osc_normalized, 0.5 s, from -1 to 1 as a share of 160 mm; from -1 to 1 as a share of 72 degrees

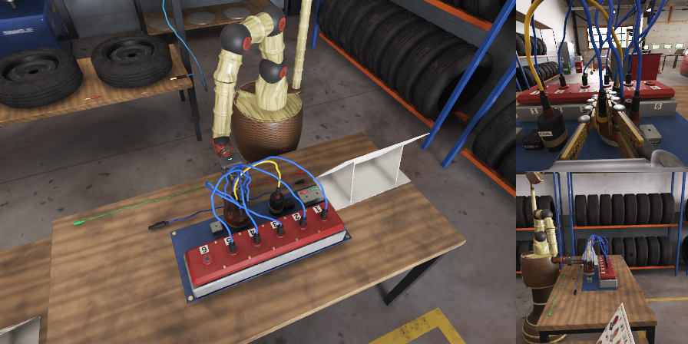R 481 -374 150, 99 -9 -11, -10 -100 0, 14. Base. Camera 1117 -653 1059, -58 31 -75, 46 89 1

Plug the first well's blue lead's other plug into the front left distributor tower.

[0.007, 0.002, 0.025, 0.000, 0.000, 0.000, 0.55, 0.000, 0.000, 0.000]
